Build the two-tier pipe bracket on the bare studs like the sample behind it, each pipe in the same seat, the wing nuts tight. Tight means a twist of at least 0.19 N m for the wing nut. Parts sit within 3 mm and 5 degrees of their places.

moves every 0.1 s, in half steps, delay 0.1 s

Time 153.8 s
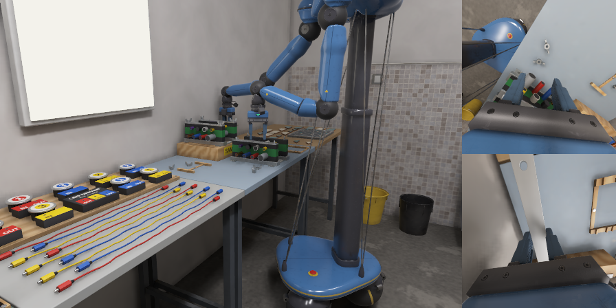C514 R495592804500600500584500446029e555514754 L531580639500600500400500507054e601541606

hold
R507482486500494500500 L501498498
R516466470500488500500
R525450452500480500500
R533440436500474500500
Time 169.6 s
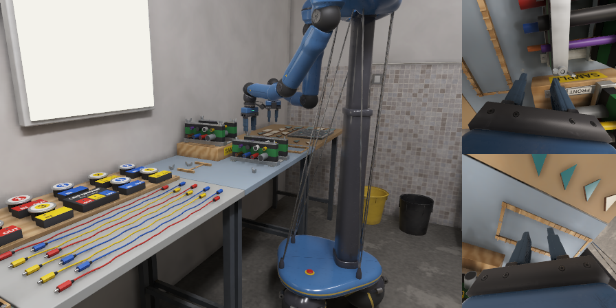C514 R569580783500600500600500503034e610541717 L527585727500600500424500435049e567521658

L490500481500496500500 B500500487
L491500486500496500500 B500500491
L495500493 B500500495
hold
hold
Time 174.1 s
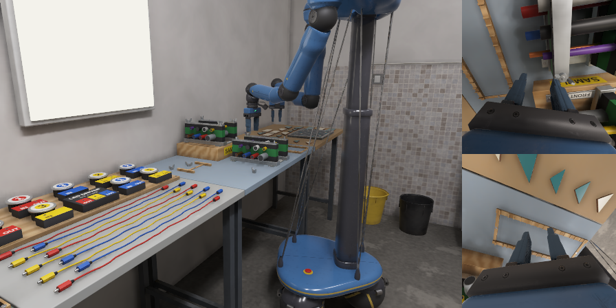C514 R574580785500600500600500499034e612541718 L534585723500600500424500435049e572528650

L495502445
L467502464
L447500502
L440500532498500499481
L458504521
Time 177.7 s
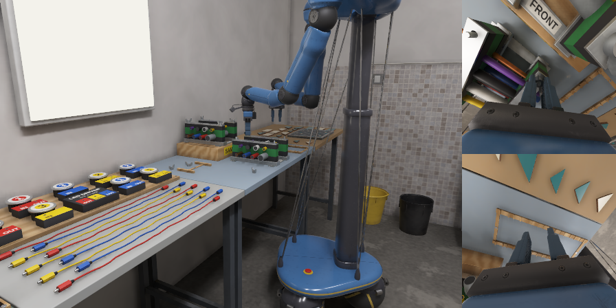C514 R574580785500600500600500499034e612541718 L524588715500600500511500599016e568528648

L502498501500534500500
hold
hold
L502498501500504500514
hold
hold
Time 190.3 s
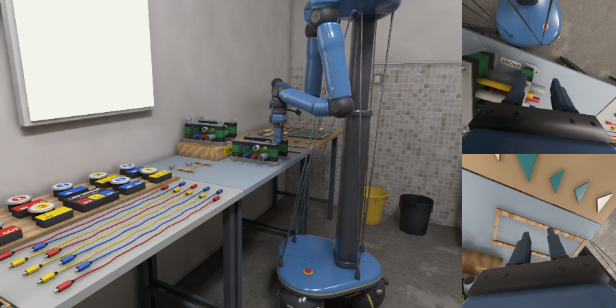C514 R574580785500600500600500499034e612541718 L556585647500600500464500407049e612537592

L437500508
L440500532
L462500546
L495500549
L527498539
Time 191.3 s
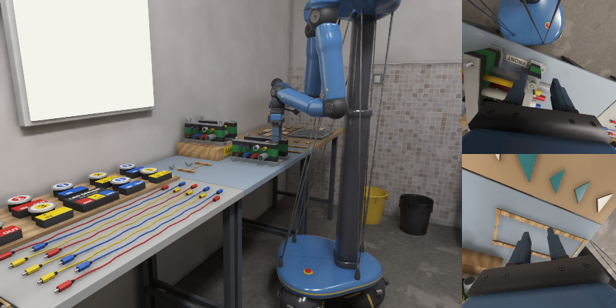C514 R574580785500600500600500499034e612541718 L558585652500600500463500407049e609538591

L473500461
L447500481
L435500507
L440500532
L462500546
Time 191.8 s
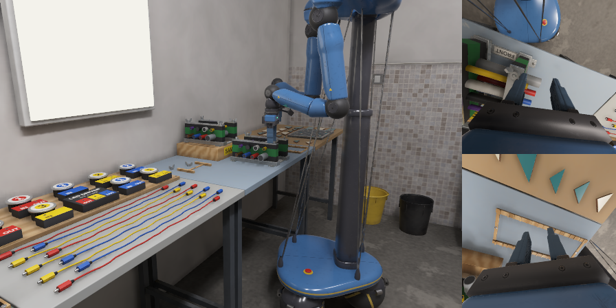C514 R574580785500600500600500499034e612541718 L546585649501600500464500407049e606539599

L495500549
L527498539
L553498519
L565500493
L560500468
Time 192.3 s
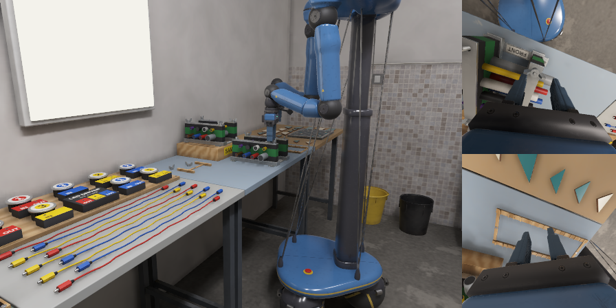C514 R574580785500600500600500499034e612541718 L553585657500600500464500407049e605539597

L538500454
L506500449
L474500459
L447500481
L437500508
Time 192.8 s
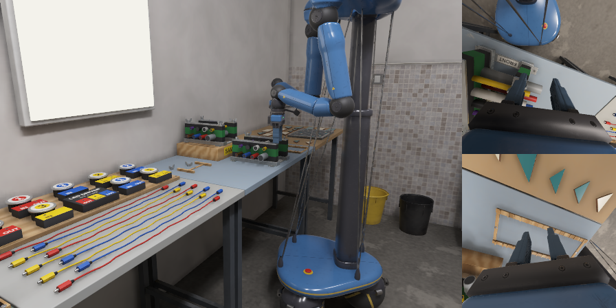C514 R574580785500600500600500499034e612541718 L553585646500600500464500407049e612538594

L440500532
L462500546
L494500551
L529498535
L563498508
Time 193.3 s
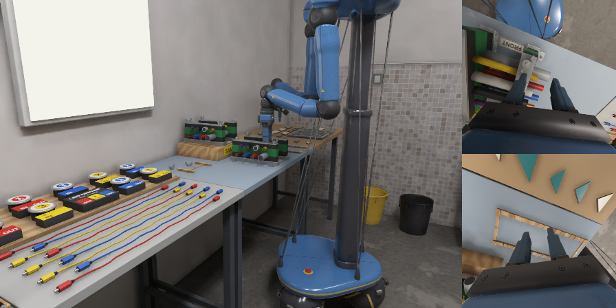C514 R573580785500600500600500499034e612541718 L547585657500600500463500407049e602540601

L562502498500500500481
L528508510
L500512518500500500477
L494514511
L496510503
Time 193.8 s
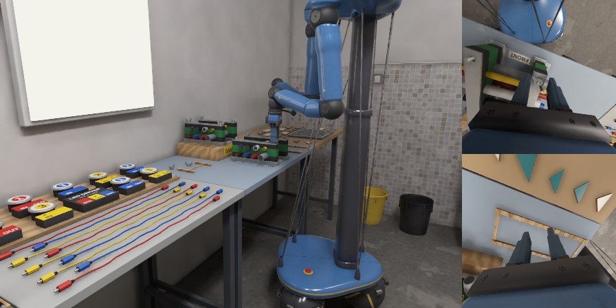C514 R574580785500600500600500499034e612541718 L554588659500600499464499407026e604540597

hold
hold
L503498499500500500474
hold
hold
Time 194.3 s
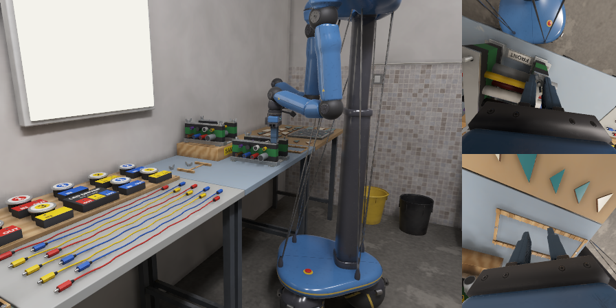C514 R574580785500600500600500499034e612541718 L554588659500600499464499407016e603540597

hold
hold
hold
L500500500500546500500
L500500500500592500500
L500500500500608500500
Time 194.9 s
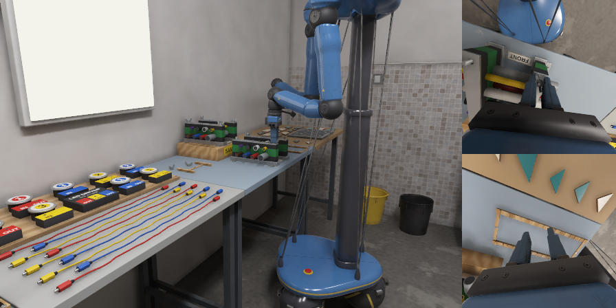C514 R574580785500600500600500499034e612541718 L554588659500600499442499418016e604539597

L500500500500608500500
L500500500500608500500
L500500500500610500500
L498500499500610500500
L498500499500608500500
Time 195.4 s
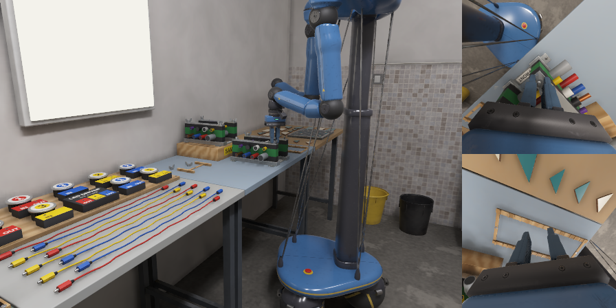C514 R574580785500600500600500499034e612541718 L554588659499600500400500508016e604539597

L498498499500608500500
L498498499500608500500
L498498499500610500500
L498498499500604500500
L497498501500568500500
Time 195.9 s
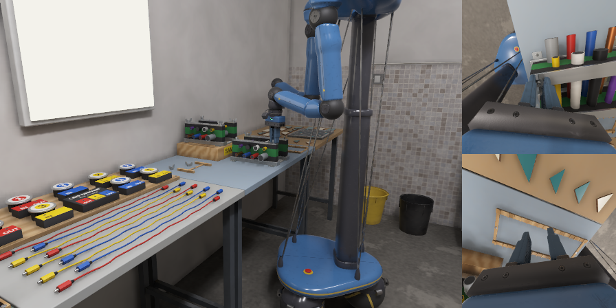C514 R574580785500600500600500499034e612541718 L554588659500600500455500589016e604539597

L497498501500530500500
hold
hold
L500500500500500500500
hold
hold
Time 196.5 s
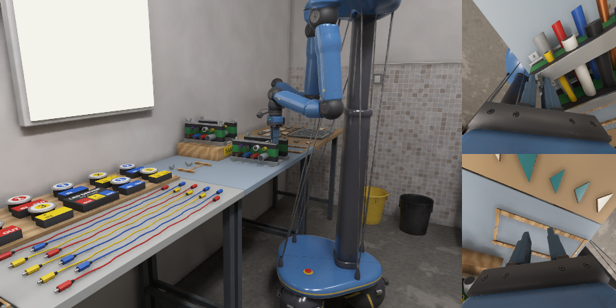C514 R574580785500600500600500499034e612541718 L554588659500600500473500596016e604539597

hold
L500500500500500500514
hold
hold
hold
L500498500
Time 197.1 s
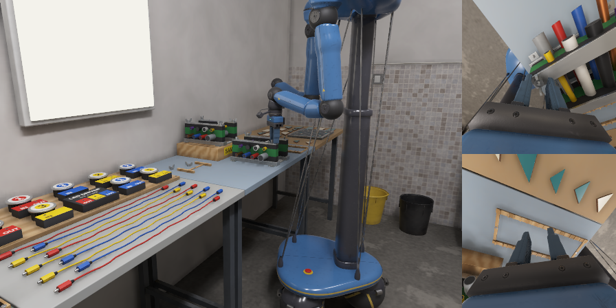C514 R574580785500600500600500499034e612541718 L554588659500600500473500596030e604539597

L500486500500504500500
L497470501
L497462501
L500464500
L500476500
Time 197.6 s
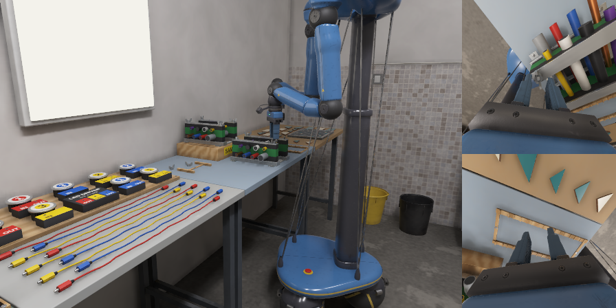C514 R574580785500600500600500499034e612541718 L554581659500600500475500597030e603540598

hold
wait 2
B500500499
B499502493
B498505484
B497509475
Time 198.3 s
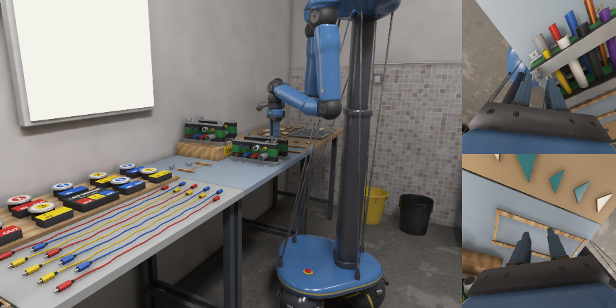C514 R576580786500600500600500498034e614541717 L554580659500600500477500597030e601540598

B496512467
L502500496502500501500 B496514458
B495517450
B494519443
B494521437
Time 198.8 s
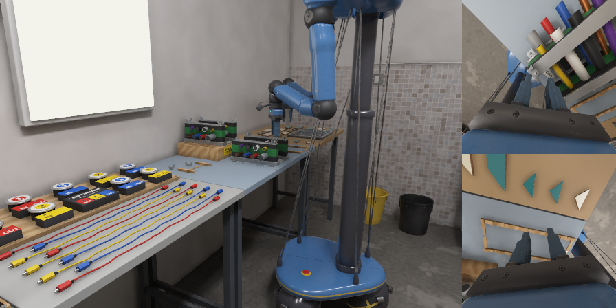C514 R597580783500600500598500482034e624541709 L556580662500600500492500600030e592540593

B494523432
B493525428
B493525424
B493526422
B493527420
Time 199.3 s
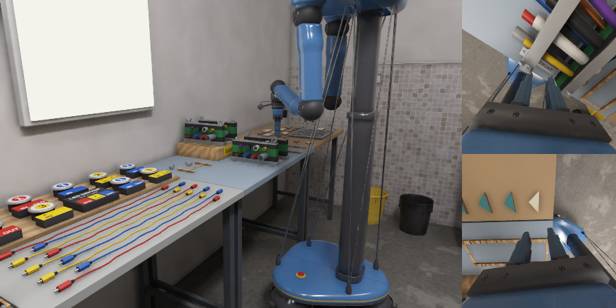C514 R632580772500600500590500456034e638541693 L559580667500600500519500598030e575540591

B492527420
B492526421
B493526424
B493525426
B493524430
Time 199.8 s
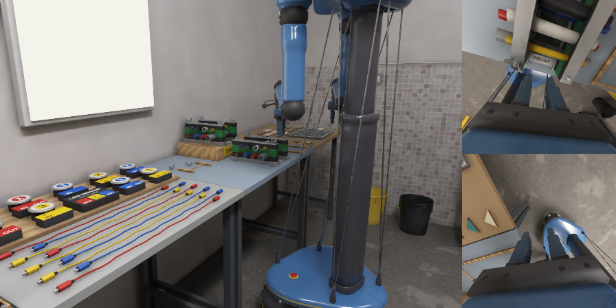C514 R665580749500600500573500431034e648541671 L565580670500600500548500588030e557540593

B494521435
B495520441
B495517448
B495515455
B496512463
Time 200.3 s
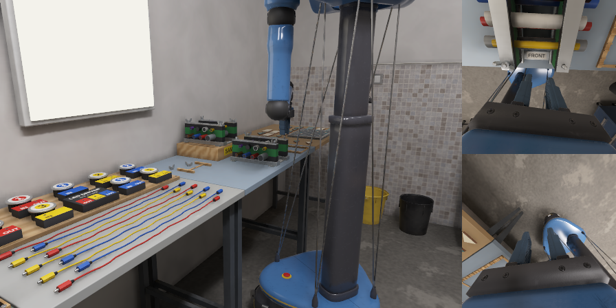C514 R685580725500600500555500416034e651541655 L569580672500600500567500574030e545540598

B497509472
B498506481
B499503490
hold
hold
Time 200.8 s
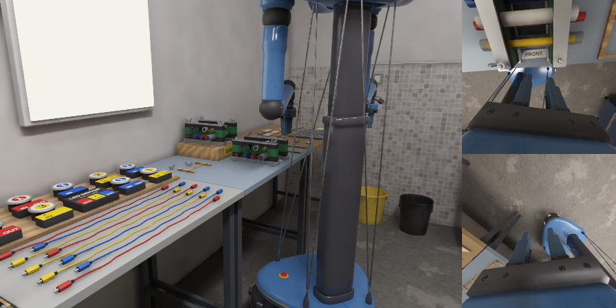C514 R691580716500600500548500412034e651541650 L571580672500600500572499569030e542540600

hold
hold
hold
L477496497500484500524
L453494496500464500500
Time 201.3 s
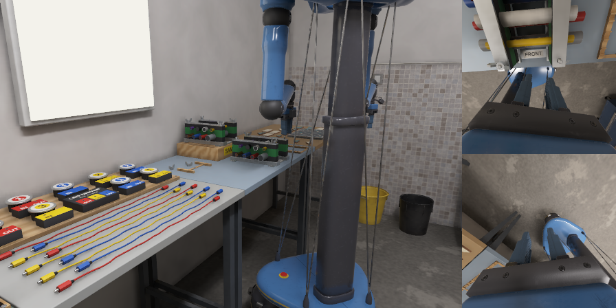C514 R691580716500600500548500412034e651541650 L570580672500600500571500570030e542540599

L426494491500442500500
L404496488500426500500
L396498488500418500500
L394500487499416502500
L392508486499416502500
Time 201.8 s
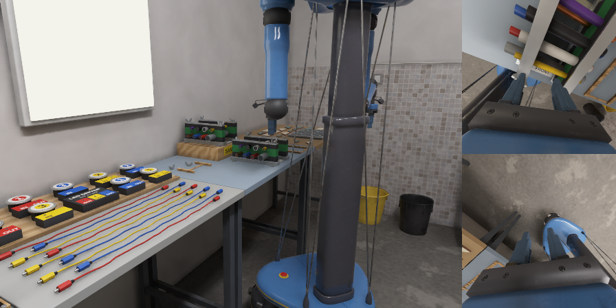C514 R691580716500600500548500412034e651541650 L547579669501600500516499599054e549538591

L391514488499418502500
L391518488499418502500
L393520489499418502500
L393524489499418502500
L394528487499420502500
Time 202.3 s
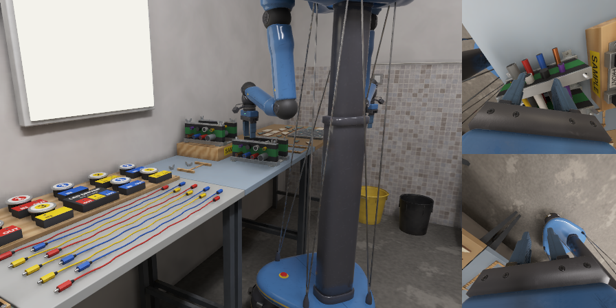C514 R691580716500600500548500412034e651541650 L518583666501600501441500581054e557539599

L394532487499428502500
L396536488498440504500
L397536489498462504500
L397536489499484502500
L397536489
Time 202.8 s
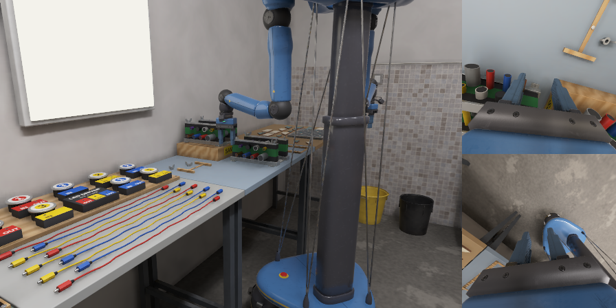C514 R691580716500600500548500412034e651541650 L489593662500600500408500540054e548541613

L397536489
L396536491
L395536490
L399536490
L405532491
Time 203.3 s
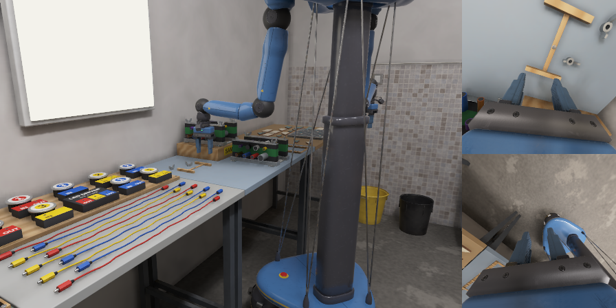C514 R691580716500600500548500412034e651541650 L461603659501600500408501539054e529539623

L425524492
L448516495
L474508498
hold
hold
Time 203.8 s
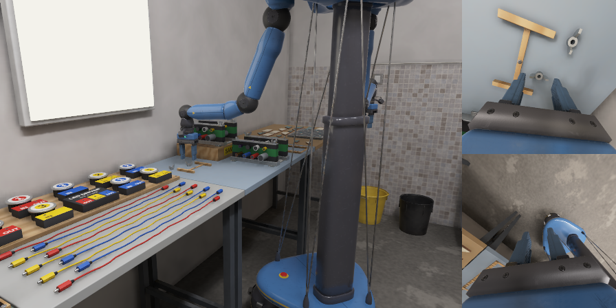C514 R691580716500600500548500412034e651541650 L446608657500600500408500539054e518535626

hold
L499514502
L499530502
L500534500
L500528500
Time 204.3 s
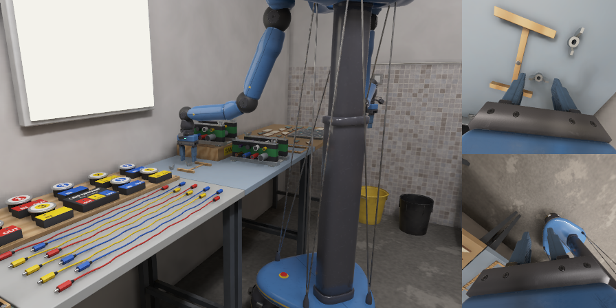C514 R691580716500600500548500412034e651541650 L446613658500600500408500540054e517535627

L500516500
hold
hold
L500498500500500500460
L500500500500500500460
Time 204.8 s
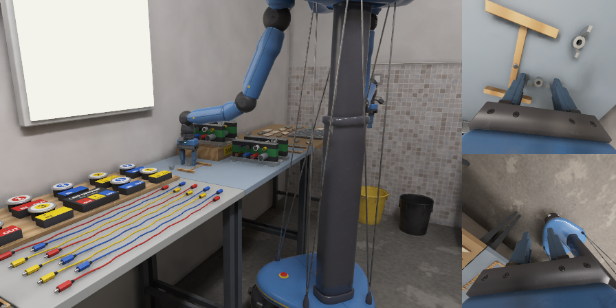C514 R691580716500600500548500412034e651541650 L446616658500600500408500540054e517535627

L500500500500500500460
hold
L500500500500500500460
L500500500500500500490
L500498500500500500490
L500498500500500500490
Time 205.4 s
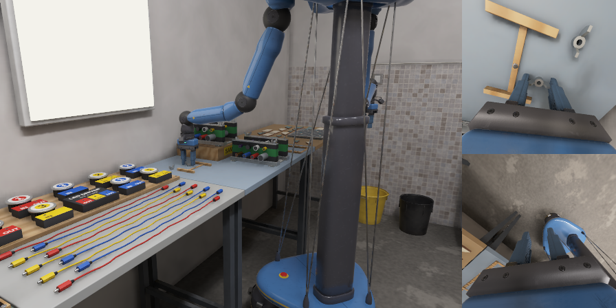C514 R691580716500600500548500412034e651541650 L446616658500600500408500540041e517534627

hold
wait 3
L509482505500496500500
L522462509500488500500
L545448521500472500500
L569440532500458500500
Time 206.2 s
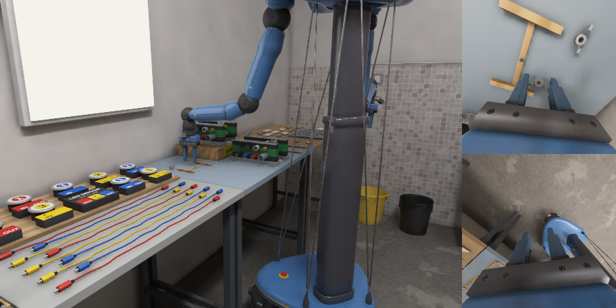C514 R691580716500600500548500412034e651541650 L451608660500600500404500529041e523537626

L580438537500450500500
L583438539501448498500
L583438539501448498500
L581438540501448498500
L582440541499454497500
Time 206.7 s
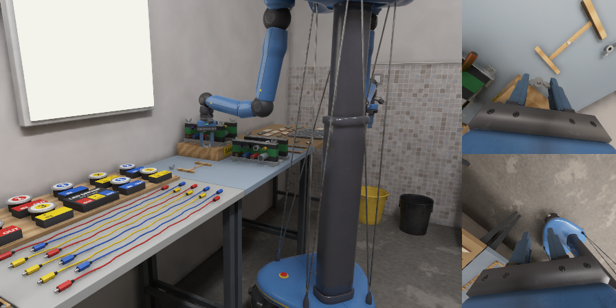C514 R691580716500600500548500412034e651541650 L474591671499600500402499481041e537540622

L585444540499462497500
L589454542501476498500
L591466546
L592482544
L585494540
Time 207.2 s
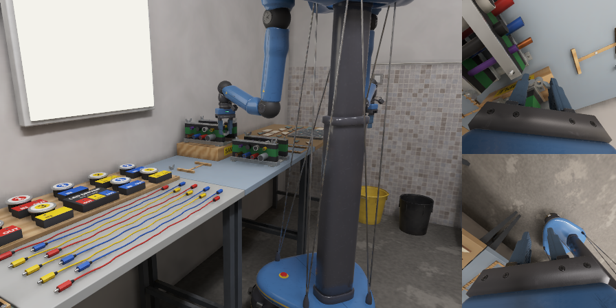C514 R691580716500600500548500412034e651541650 L498580683499600500407499463041e543541619

L559510529
L535520519
L516514508
hold
L500500500
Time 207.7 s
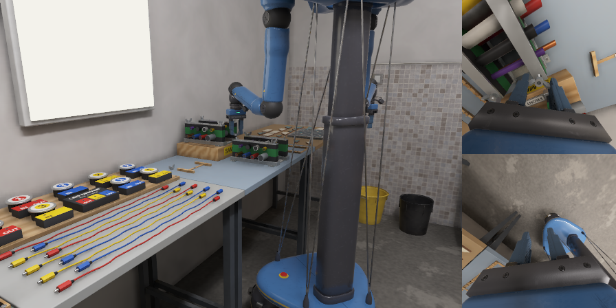C514 R691580716500600500548500412034e651541650 L507583687500600500407500463041e545541619

hold
hold
L500504500
L500508500
L500508500
L500508500
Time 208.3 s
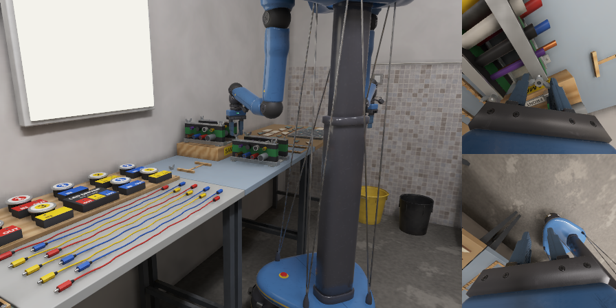C514 R691580716500600500548500412034e651541650 L507584687500600500407500464041e545541618

L500508500
L500508500
L500508500
L500506500
hold
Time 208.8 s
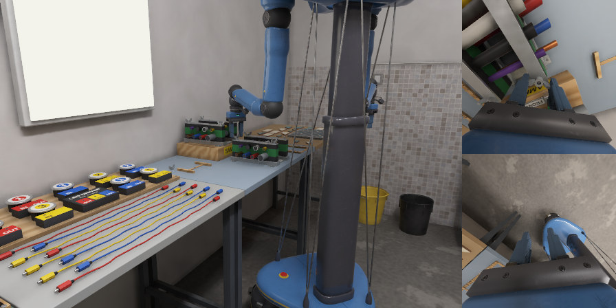C514 R691580716500600500548500412034e651541650 L507586687500600500407500464041e545541618

L500500500
hold
hold
L500500500500500500510
L500500500500500500508
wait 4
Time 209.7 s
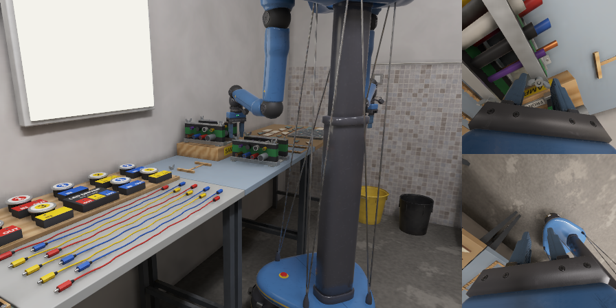C514 R691580716500600500548500412034e651541650 L507587687500600500407500464049e545541618

L495496509
L489488526
L494488537
L511496540
L530500534
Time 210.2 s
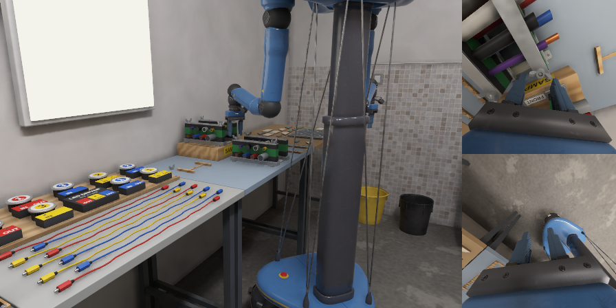C514 R691580716500600500548500412034e651541650 L506585693500600500407500464049e542540624

L544498523
L552498500
L552500471
L538500450
L517500437
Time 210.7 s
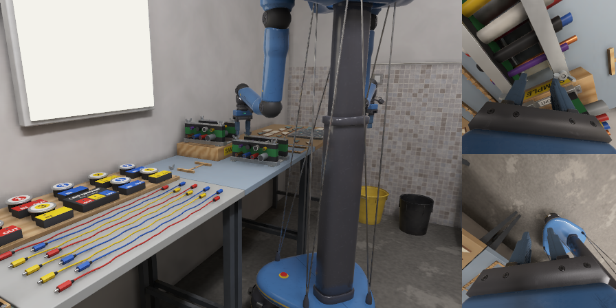C514 R691580717500600500548500412034e651541650 L518585693499600500407499464049e546541618

L492500442
L466500462
L452500493
L450502526
L462500550
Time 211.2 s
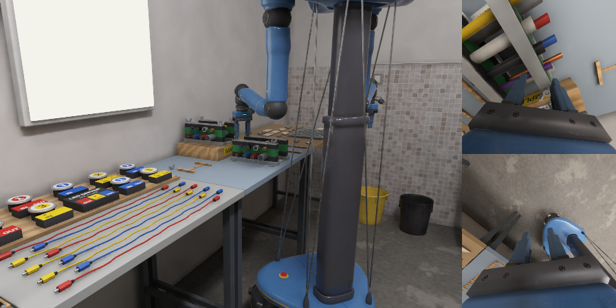C514 R691580716500600500548500412034e651541650 L512585684500600500407500464049e546541616

L482498565
L508498558
L534500538
L548500507
L551498472
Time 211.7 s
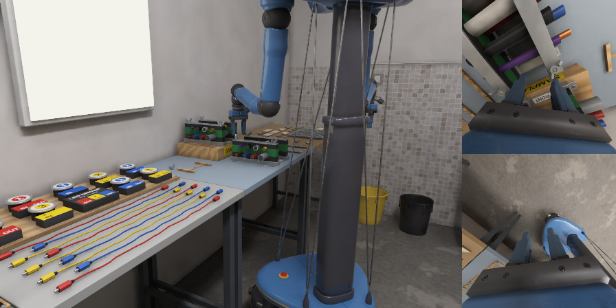C514 R691580717500600500548500412034e651541650 L513585697500600500407500464049e543540624

L539498448
L516500434
L490500441
L466500462
L454500494
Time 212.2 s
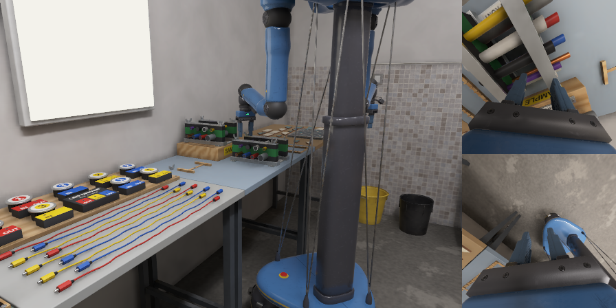C514 R691580716500600500548500412034e651541650 L518585684500600500407500464049e548541611

L450502526
L461500552
L482500565
L508500558
L534498538
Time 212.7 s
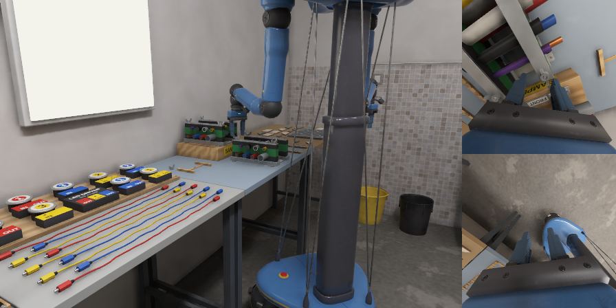C514 R691580717500600500548500412034e651541650 L509585694500600500407500463049e542540624

L548498507
L551498472
L539500448
L516500434
L490500441
